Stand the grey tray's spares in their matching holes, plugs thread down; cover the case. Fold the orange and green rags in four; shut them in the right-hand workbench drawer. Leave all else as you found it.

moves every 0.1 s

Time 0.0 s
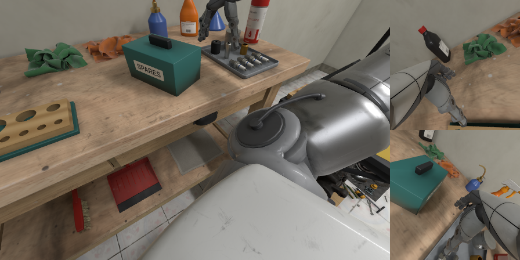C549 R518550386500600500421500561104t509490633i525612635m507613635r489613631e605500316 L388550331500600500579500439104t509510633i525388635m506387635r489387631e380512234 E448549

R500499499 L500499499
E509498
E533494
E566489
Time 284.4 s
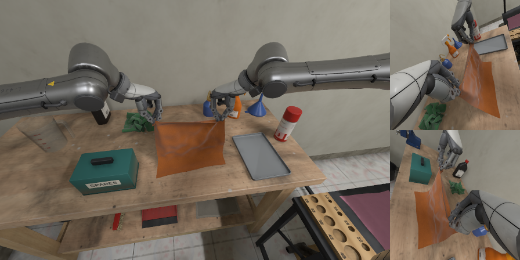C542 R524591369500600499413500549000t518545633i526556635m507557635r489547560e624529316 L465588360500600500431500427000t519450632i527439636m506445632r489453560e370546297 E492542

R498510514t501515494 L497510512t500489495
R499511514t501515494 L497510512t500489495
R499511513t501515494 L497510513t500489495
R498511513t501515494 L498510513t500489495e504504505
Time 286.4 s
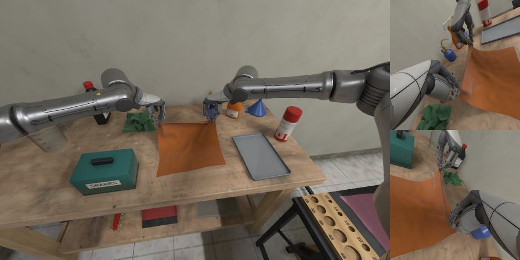C542 R520615396500600499413500549000t518545633i526556635m507557635r489547560e610544331 L461611387500600500431500427000t519450632i527439636m506445632r489453560e380559306 E492542

Rt501515494 L499500502t500489495
Rt501515494 Lt500489496
Rt501515494 Lt500489496
Rt501515494 Lt500489495
Rt501515494 Lt500489495
R501499498t501515494 L499499498t500489495
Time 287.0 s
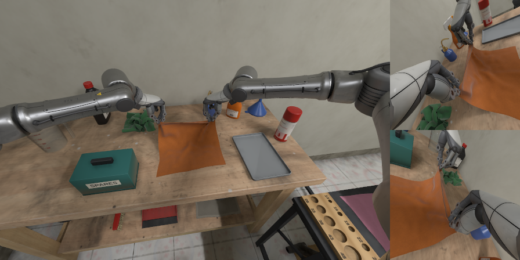C542 R519615397500600500413500549000t518545633i526556635m507557635r489547560e609544331 L461611387500600500431500427000t519450632i527439636m506445632r489453560e380560306 E492542

R501500495t501515494 L500499494t500489495
R502500492t501515494 L501500490t500489495
R503501487t501515494 L502501485t500489495
R504501484t501515494 L503502482t500489495
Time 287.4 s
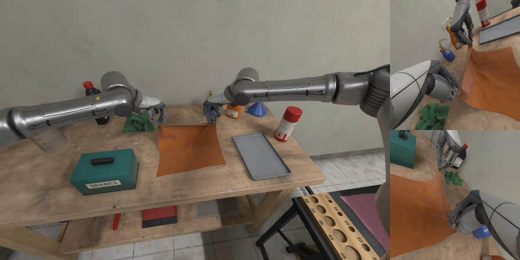C542 R520616393500600500413500549000t518545633i526556635m507557635r489547560e611544330 L462612383500600500431500427000t519450632i527439636m506445632r489453560e379560305 E492542

R504502482t501515494 L503502481t500489496
R504502482t501515494 L503502481t500489496
R504502483t501515494 L503502481t500489495
R504502484t501515494 L503503481t500489495
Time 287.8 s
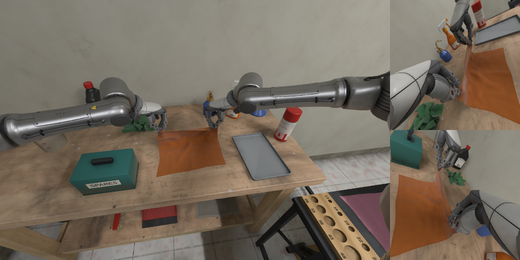C542 R522617386500600500413500549000t518545633i526556635m507557635r489547560e615545327 L463613375500600501431500427000t519450632i527439636m506445632r489453560e376562302 E492542

R504503483t501515494 L503504481t500489495m500502499
R503504483t501515494 L503504481t500489495e496501496
R503504484t501515494 L503505481t500489495
R504505484t501515494 L503506482t500489495
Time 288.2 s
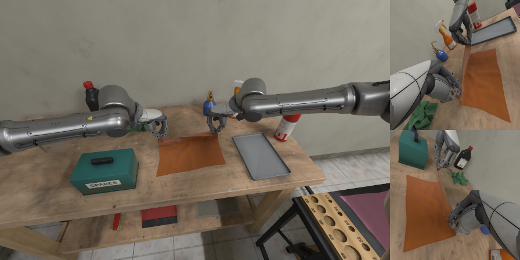C542 R523619380500600500413500549000t518545633i526556635m507557635r489547560e619546325 L465616368500600501431500427000t519450632i527439636m506445632r489453560e373563300 E492542

R504507484t501515494e505501496 L503508483t500489495
R503508485t501515494 L503509483t500489495
R503509486t501515494 L502510484t500489495
R503509486t501515494 L502511485t500489496
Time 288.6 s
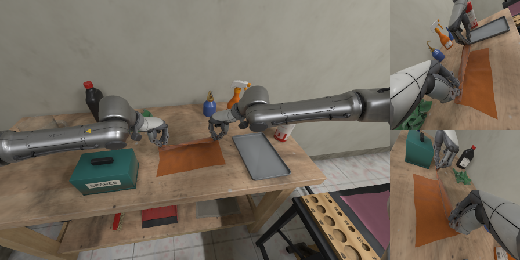C542 R525623374500600500413500550000t518545633i526556635m507557635r489547560e622547322 L466620361500600500431500427000t519450632i527439636m506445632r489453560e372567298 E492542

R503510486t501515494 L502512486t500489496
R503511487t501515494 L502513486t500489495
R502512488t501515494 L502513486t500489495
R502511489t501515494 L502514487t500489495
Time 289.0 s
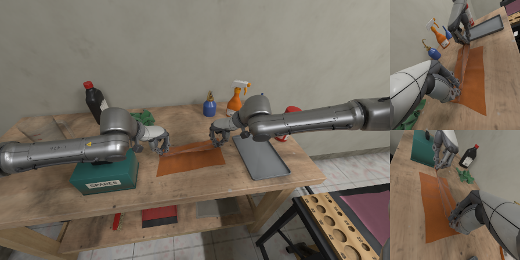C542 R526628369500600500413500549000t518545633i526556635m507557635r489547560e624551320 L467626355500600500431500427000t519450632i527439636m506445632r489453560e371572296 E492542

R502512489t501515494 L501515488t500489495
R503512489t501515494 L501515488t500489495
R502512489t501515494 L502514488t500489495
R502512489t501515494 L502514489t500489495
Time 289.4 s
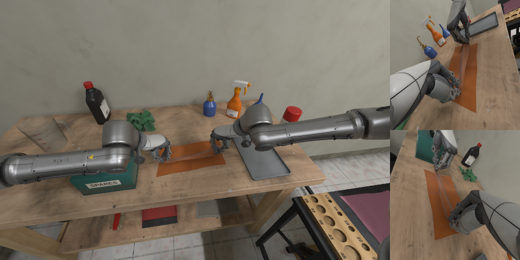C542 R526633364500600500413500549000t518545633i526556635m507557635r489547560e626555319 L468633351500600500431500427000t519450632i527439636m506445632r489453560e371578294 E492542

R502510491t501515494 L501512491t500489495
R502508492t501515494 L501509492t500489495
R501506494t501515494 L501506493t500489495
R501504495t501515494 L500505495t500489495
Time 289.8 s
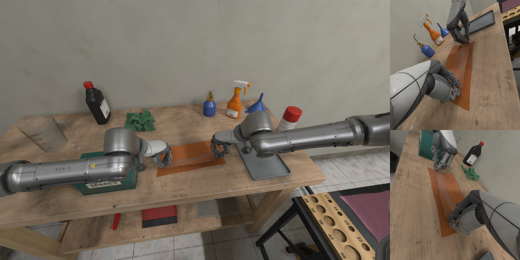C542 R527637362500600500413500550000t518545633i526556635m507557635r489547560e627559318 L469637348500600500431500427000t519450632i527439636m506445632r489453560e371582292 E492542

Rt501515494 Lt500489496
Rt501515494 Lt500489496
Rt501515494 Lt501489495
Rt501515494 Lt500489495
R500501499t501515494 L500500498t500489495
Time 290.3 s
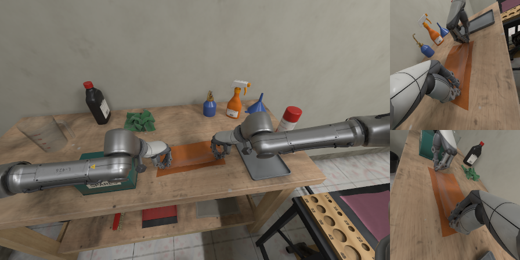C542 R527637361500600500413500550000t518545633i526556635m507557635r489547560e627559317 L469637348500600500431500427000t519450632i527439636m506445632r489453560e371582292 E492542

R501504498t501515494 L499503497t500489495
R501506498t501515494 L499506497t500489495
R502507498t501515494 L498507497t500489495
R502506498t501515495 L498507496t500489495
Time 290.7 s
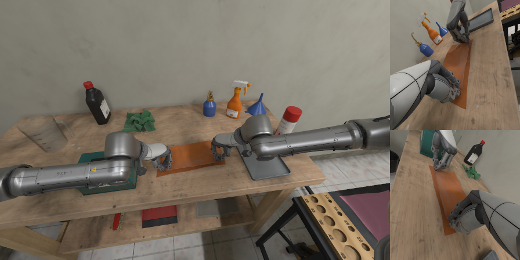C542 R528640361500600500413500549000t518545633i526556635m507558635r489547560e627561317 L469640347500600500431500427000t519450632i527439636m506445632r489453560e371584291 E492542

R501503498t501515495 Lt500489496
Rt501515494 Lt500490496
Rt501515494i497492497 Lt500490496
Rt501515494 Lt500490496
Rt501514495i498493497 Lt500491496m500501500r500501500
Rt500505497i499499498m500498497r500498503 Lt499499499i497505498m501496501r500502503
Rt498493500i500509500m500507499r500497507 Lt498512501i498496499m501489502r500502505
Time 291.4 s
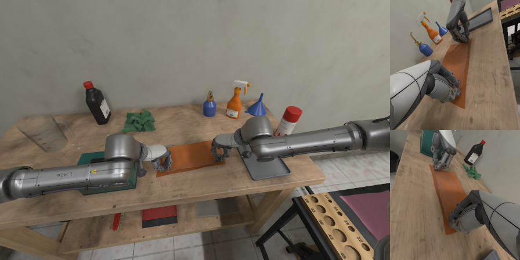C542 R528641361500600500413500549000t518545634i526556635m507558635r489546561e628562317 L469641347500600500431500427000t519450632i527438636m506445633r489454560e371585290 E492542

Rt498486501i500514501m500512500r500499508 Lt497519502i499492499m501485502r500503508
Rt497484501i500514501m500512501r500499506 Lt497519502i500491499m500488502r500503508
Rt498490501i500508501r500499505 Lt498511501i500493500r500501506
Ri500502500m500502500 Lt499503500i500498500
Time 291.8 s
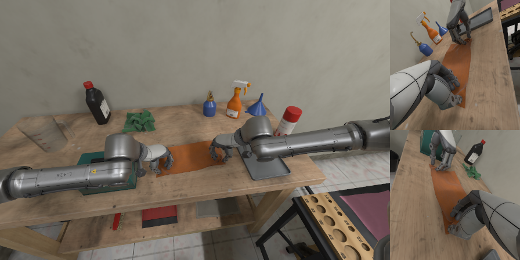C542 R528641361500600500413500550024t515531634i525571636m507571635r489544569e628562317 L468641347500600500431500427023t515469634i526429635m507430635r489457570e371585290 E492542

hold
Ri500501500m500501500 Lt500502500i500499500m500498500r500500501
Rt499497500i500504500m500504500 L500498499t499504500i500496500m500495500
R500497499t500499500i500501500m500501500 L500497499t500502500i500497500m500497500
R500494499t499496500i500504500m500503500 L500495499t499504500i500495500m500495500
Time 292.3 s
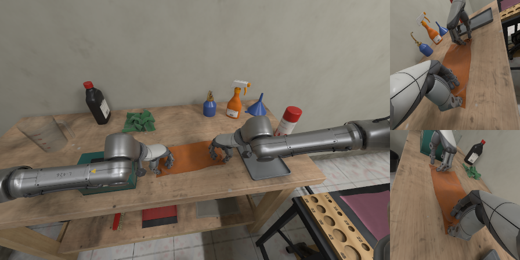C542 R528640361500600500413500550029t515528635i526573636m507574635r489543571e628562317 L468640347500600500431500427030t515472634i526426635m507426635r489457571e371585290 E492542

R499492499t500499500i500501500m500501500 L500492499t500502500i500498500m500498500
R499489498t499496500i500504500m500504500 L500489499t499505500i500495500m500495500
R500485499t500500499i500500499m500501500 L500486498t500502500i500498500m500498500
R500483499t499496500i500503500m500503500 L500484498t499505500i500496500m500496500
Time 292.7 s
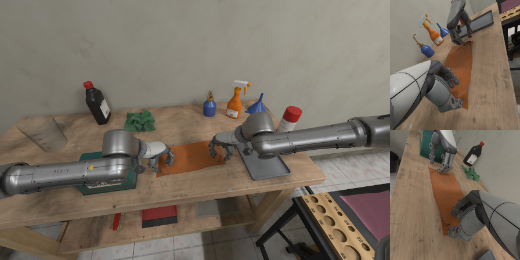C542 R528636361500600500413500550034t514526634i526576636m507576635r489543571e628558317 L469636347500600500431500427038t514476634i526422635m507422635r489457571e370582291 E492542

R499483499t499494500i500506500m500506500 L500483499t499507500i500494500m500494500
R499485499t499492500i500508500m500508500 L500485499t499506500
R500488499i500506500 L500488499e499487504
Le500491503
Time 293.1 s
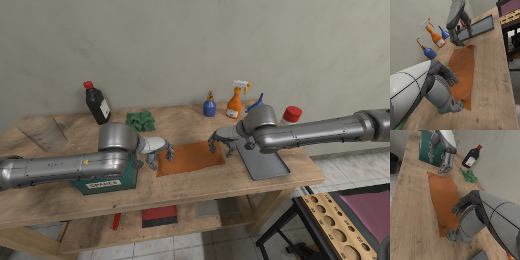C542 R528631361500600500413500549046t513520634i526582635m507582635r489543571e629554316 L469630347500600500431500427049t513482634i526417635m507417635r489457571e370577292 E492542

hold
hold
L499499499
R499499499500499500500t500498500i500502500m500501500 L500499499500501500500t500502500i500498500m500498500
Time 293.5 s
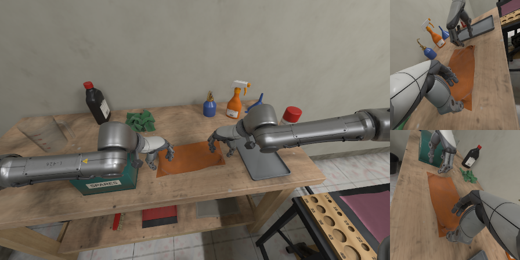C542 R528630361500600500413500549050t513518634i526584636m507584635r489543571e629554316 L468630347500600500431500427050t513482634i526416635m507416635r489457571e369577292 E492542

R496499502500497500500t499495500i500505500m500505500 L503499500500502500500t499505500i500495500m500495500
R493499505501495500500t499492500i500508500m500508500 L507500501500504500500t499508500i500492500m500492500
R490499509500492500500 L511501501500506500500
R488499511500490501500 L513501501500508500500
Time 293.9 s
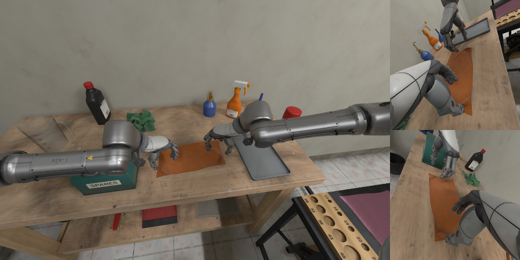C542 R524630364500600500409500541065t512511634i526591636m507592635r489543571e625553319 L472630348500600500426500433065t512489634i526408635m507408635r489457571e371576295 E492542

R487499512500490501500e482490516 L514501502500509499500
R488499511500490500500e482487516 L514501502500508499500
R487498511501490500500 L514500501501508499500
R487499511501490500500 L514500501501508500500
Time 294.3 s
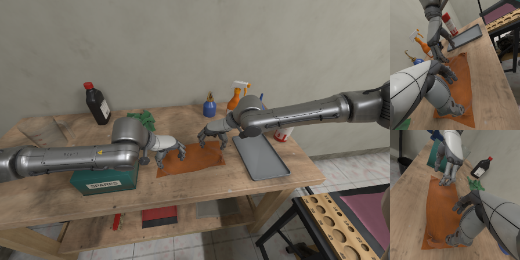C542 R519631369499600500403499526066t512510634i526592636m507592635r489543571e618548326 L479631349501600500418501443066t512490634i526408635m507408635r489457571e375576299 E492542

R488500511500490500500 L514502501500508500500
R487499512500490500500 L514501502500508499500
R487499512500490500500 L514501501500508499500
R486499511500489501500 L514500501501508499500
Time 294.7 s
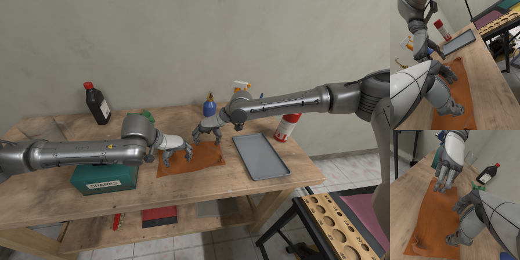C542 R513631375499600500401499511066t512510634i526592636m507592635r489543571e610548331 L485632350501600500412501453066t512490634i526408635m507408635r489457571e380575303 E492542

R484499509500489501500 L515500501501508500500
R482501508501490500500 L515501501500509500500
R480502506501490500500 L514501502500509499500
R477503504500490500500 L513501502500508499500
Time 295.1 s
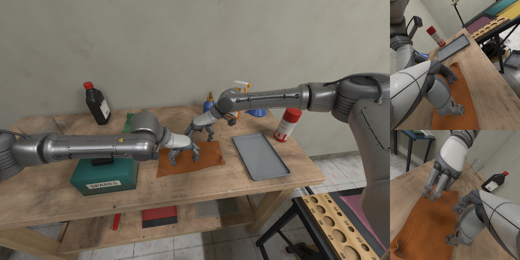C542 R505632378498600500400498495066t512510634i526592636m507592635r489543571e602552336 L491633351502600500406502465066t512490634i526408635m507408635r489457571e385573308 E492542

R475503503500490500500 L514501502501508499500
R475504502500491500500e472510512 L514504501501508500500
R476508501500492500500 L513508501500507500500
R480511500501493501500 L511511501500506500500
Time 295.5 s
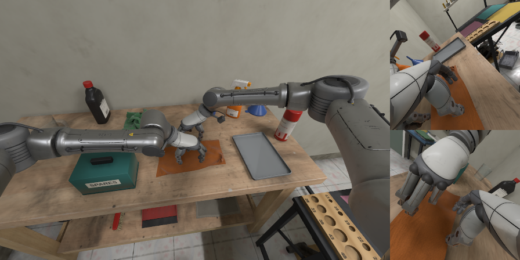C542 R495633380498600499402498481066t512510634i526592636m507592635r489543571e590556341 L497634352502600500403502476066t512490634i526408635m507408635r489457571e391572312 E492542

R487514500501496501500 L506513500
R494516499500498500500 L502514499500501500500
R498515499 L501512498
R499512498 L501510498
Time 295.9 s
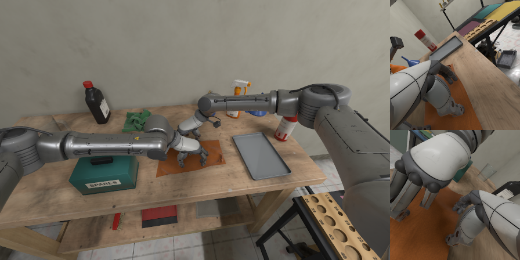C542 R492640380498600499402497478066t512510634i526592636m507592635r489543571e586562342 L498640352502600500402502478066t512490634i526408635m507408635r489457571e393575313 E492542

R500508499 L500507499
R501505499 L499504499
R500502499 L500502499
hold
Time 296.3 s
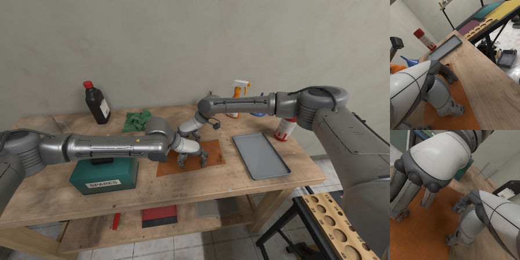C542 R492642380498600499402498478066t512510634i526592636m507592635r489543571e585563342 L498642352502600500402502478066t512490634i526408635m507408635r489457571e393577313 E492542

Rt500499500
hold
Rt501503500i500498500m500497500 Lt501497500i500503500m500502500
Ri500499500m500499500 Lt500496500i500502500m500501500
Rt501510500i500496500m500496500r500500498 Lt501489499i500505500m500504499r500500498
Rt501517499i499493500m500493499r500500497 Lt501482498i499507500m500507499r500500497
Rt501520498i499492499m500491498r500500497 Lt501481498i499509500m500508499r500500497
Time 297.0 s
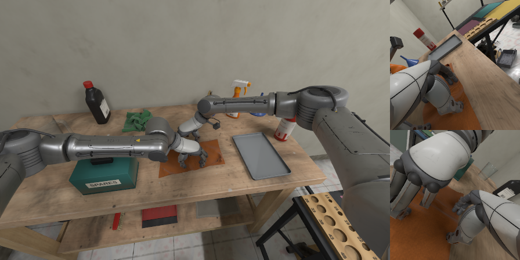C542 R492642380498600499402498478051t513519634i525586636m507586635r489543569e585563342 L498642353502600500402502478049t514479633i525414635m507413634r489457569e394577313 E492542

Rt501518497i499491499m500491498r500500497 Lt501484498i499509499m500508499r500500497
R500501498t501514498i500491499m500491499r500500497 Lt500488498i500509499m500508499r500500497
Rt500509499i500492500m500493500r500500497 Lt500492499i500508500m500507500r500500497
Rt499504500m500495500r500500497 Lt499496500i500505500m500505500r500500497
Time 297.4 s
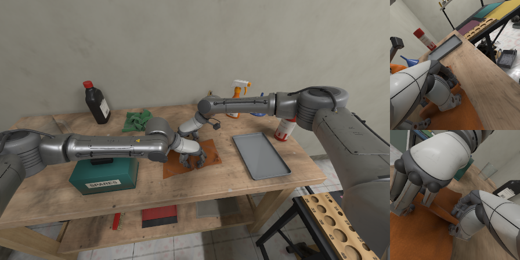C542 R492642380498600499402498478027t516534632i525578635m507577634r490543566e585563342 L498642352502600500402502478027t516465631i525423634m507422633r489457566e393577313 E492542

Rt499500501i500496500m500497501r500501497 Lt499499501i500503500m500503501r500499497
Rt499499501i500497500m500498501r500501497 Lt499500501i500503500m500503501r500499497
Rt499499501 Lt499501501r500499497
Rt500505499i500495499m500495499r500501498 Lt500494499i500506499m500505499r500499498
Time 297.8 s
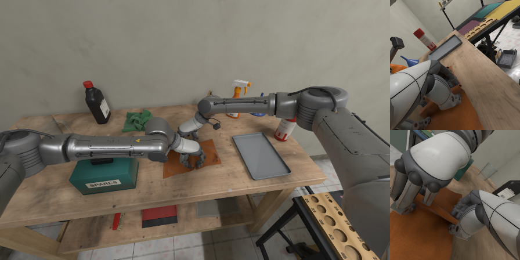C542 R492642380497600499402497478022t516535632i525574635m507573635r489544562e586563342 L498642352502600500402502478022t516465633i525427635m507426635r489456562e393577313 E492542

Rt500506499i500494499m500494499 Lt500492498i500506499m500506499
Rt500510497i500493498m499493498r499501499 Lt500490497i500507499m500507498r500498499
Rt500508498i500494499m499495499r499502499 Lt500492498i500505499m500505499
Rt500507498i500495499m500496499 Lt500494498i500505499m500504499
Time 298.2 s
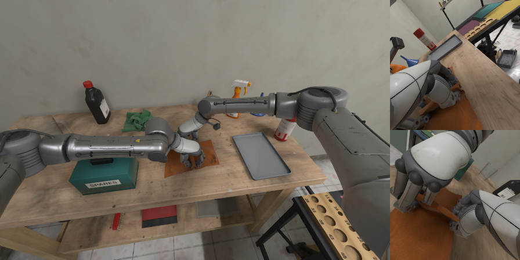C542 R492643380498600499402497478006t518544630i525567633m506566633r489546561e586563342 L498642352502600500402502478008t518457631i525433634m507432633r489454561e393577313 E492542

Rt499504499 Lt499494498m500504499
Rt499504499i499496500m500497500 Lt499494498i499505499
Rt499504499 Lt499495499m500504500
Rt499505499i499496500m500496500 Lt499495499
Rt499506499i500495499m500496499 Lt499495498i500504499m500504499
Rt500506498m500495498 Lt500494498m500504498
Rt500507498i500494499 Lt500494498i500504499
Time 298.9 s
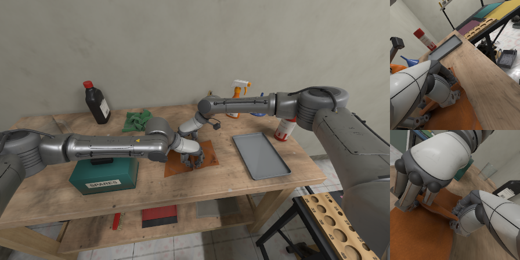C542 R492642380497600499402497478003t518545631i525565635m507563633r488547560e586563342 L498642352502600500402502478004t518455631i525436634m507434633r489454561e393577313 E492542

Rt500507497m500495498 Lt500494498
Rt500507498 Lt500493498m499504499
Rt500508497i499494498 Lt500493498i499504499
R500499499t500508497i499494498m500496499 L500497498t500493498
R500495499t500508497 L500494498t500493498i499505499m500505498
R500489499t500508497 L500489499t500493498
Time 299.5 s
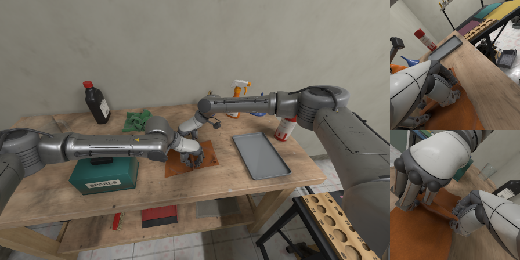C542 R492641380498600499402497478001t518546631i525563635m507562633r488547560e586563342 L498641352502600500402502478002t518455631i525437634m506436633r489454561e393576313 E492542

R500484498t500508497i499494498m499495498e499490501 L500484499t500493498m500505499
R500482498t500508497 L500482499t500492497i500505499
R500482499t500508498 L500482499t500492497i500506499
R499483499t500508498m500496499 L499483498t500491497m500505498
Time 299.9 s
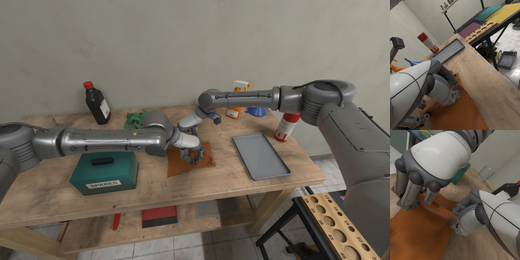C542 R492635380498600499402497478000t518546631i525563634m506562633r488547560e587559342 L498635352502600500402502478002t518455632i525437635m506437634r489454561e392572313 E492542

R498482499t500508497 L498482498t500491497i499507498
R497482498t500508497i499494498m500495498 L497482499t500490497
R497482498t500509497i499493498m500494498 L497482498t500490497m500505498
R497482498t500509497 L497483498t500490496
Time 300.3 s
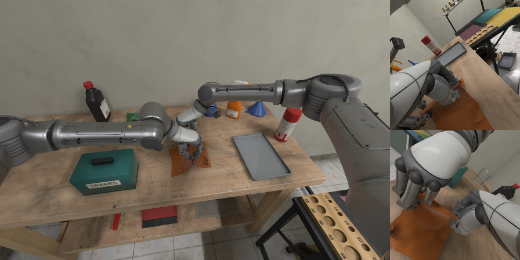C542 R491627379498600499402498478000t518546632i525563635m507562634r488547560e587555342 L497627352502600500402502478001t518455632i526437635m507437634r489454561e391568313 E492542

R496483498t500509497e496490502 L496483498t500490496i499507498m500506498e496485500
R495483498t500509497 L496483498t500490496
R495483499t500510497i499493498 L496483498t500489496
R495482498t500510497 L495483499t500489496
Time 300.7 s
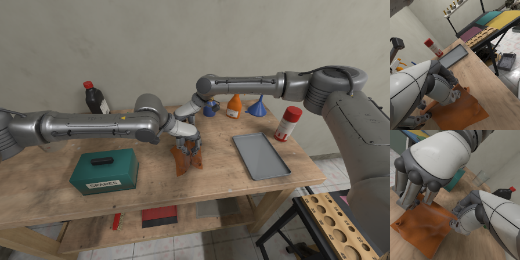C542 R489620379498600499402498478000t518546632i526563635m507562634r488547560e586550342 L495619352502600500402502478001t518455632i526438635m507438634r489454561e389561313 E492542

R495482498t500510496m499494497 L495483498t501489496
R495483498t500510496i498492497m499493497 L496483498t501489496i498508497
R495484498t500511496 L496483498t501489496
R495483498t500511496 L495483498t501489496
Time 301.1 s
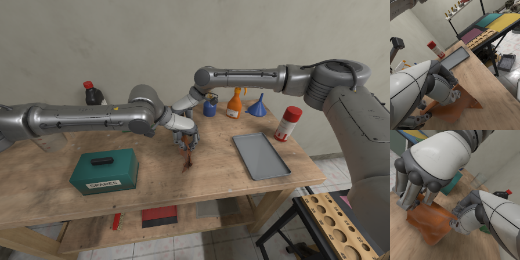C542 R487614379498600499402498478000t518546632i525563635m506561634r488547560e585547342 L493613352502600500402502478001t518455632i525438635m507438634r489454561e387557312 E492542

R495483498t500511496 L495483498t501489496
R496484498t500511496e494491501 L496485498t501489496
R497487499t500511496 L497487498t501489496
R498490499t500511496 L498490498t501489496
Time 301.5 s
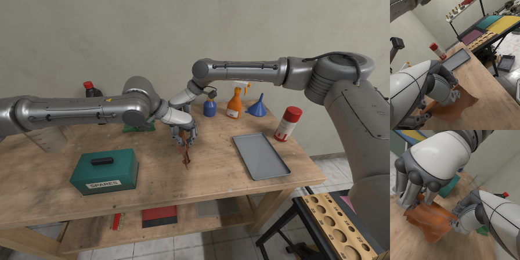C542 R485607379498600499402498478000t518546632i525563635m506561634r488547560e584543343 L491606351502600500402502478001t518455632i525438635m507438635r489454561e386553311 E492542

R498492499t500511496 L498493499t501489496
R499495499t500510495 L499495499t501489496
Rt500510495 Lt501489496
Rt500510496 Lt501489496
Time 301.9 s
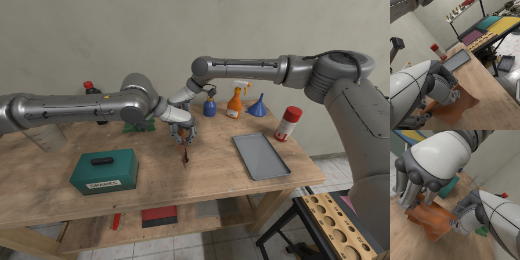C542 R485605379498600499402498478000t518546632i525562635m506561634r488547560e584542342 L491605351502600500402502478001t518455632i525438635m507438635r489454561e385551311 E492542

Rt500511496 Lt501489496
Rt500511496 Lt501489496
Rt500511496 Lt501489496
Rt500511496 Lt501489496
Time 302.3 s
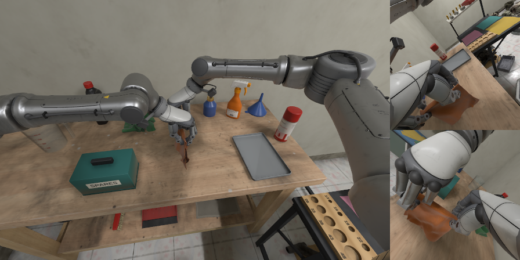C542 R485605379498600499402498478000t518546632i525562635m506561634r488547560e584542342 L491605351502600500402502478001t518455632i525438635m507438635r489454561e385551311 E492542

Rt500511496 Lt501489496
Rt500511496 Lt501489496
Rt500511496 Lt501489496
Rt500511496 Lt501489496
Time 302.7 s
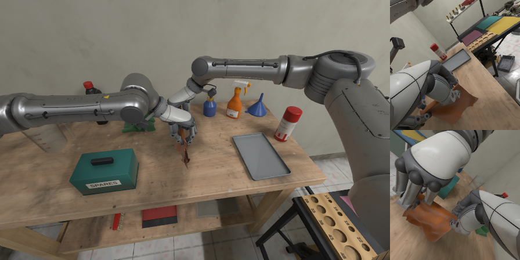C542 R485605379498600499402498478000t518546632i525562635m506561634r488547560e584542342 L491605351502600500402502478001t518455632i525438635m507438635r489454561e385551311 E492542

Rt500511496 Lt501489496
Rt500511496 Lt501489496
Rt500511496 Lt501489496
Rt500511496 Lt501489496
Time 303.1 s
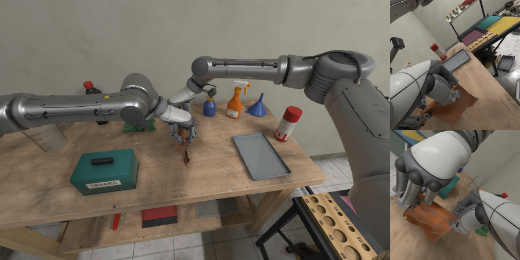C542 R485605379498600499402498478000t518546632i525562635m506561634r488547560e584542342 L491605351502600500402502478001t518455632i525438635m507438635r489454561e385551311 E492542

Rt500511496 Lt501489496
Rt500511496 Lt501489496
Rt500511496 Lt501489496
Rt500511496 Lt501489496
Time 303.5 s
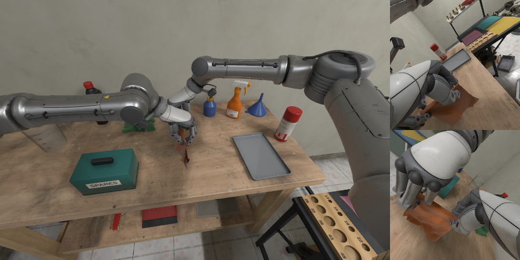C542 R485605379498600499402498478000t518546632i525562635m506561634r488547560e584542342 L491605351502600500402502478001t518455632i525438635m507438635r489454561e385551311 E492542

Rt500511496 Lt501489496
Rt500511496 Lt501489496
Rt500511496 Lt501489496
R501500499t500511496 L502500499t501489496
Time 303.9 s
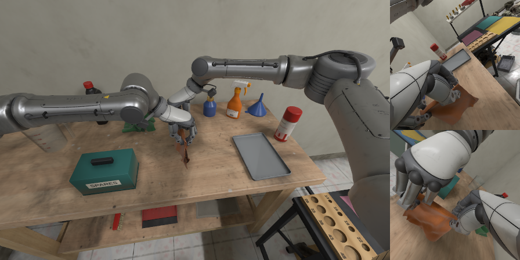C542 R485605379498600499402498478000t518546632i525562635m506561634r488547560e584542342 L491605351502600500402502478001t518455632i525438635m507438635r489454561e385551311 E492542

R504502499t500511496 L505503499t501489496
R508505500t500511496 L508506500t501489496
R512508501t500511496 L512508500t501489496
R515509501t500511496 L514509501t501489496
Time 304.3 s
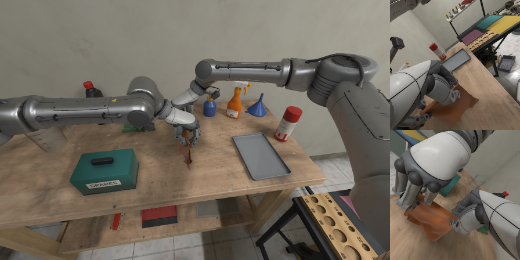C542 R489608379498600499402497478000t518546632i525562635m506561634r488547560e586544342 L495608352502600500402502478001t518455632i525438635m507438635r489454561e388553313 E492542

R516510501t500511496 L515510501t501489496
R515510501t500511496 L515510501t501489496
R514510500t500511496 L515510500t501489496
R514510500t500511496 L515510500t501489496
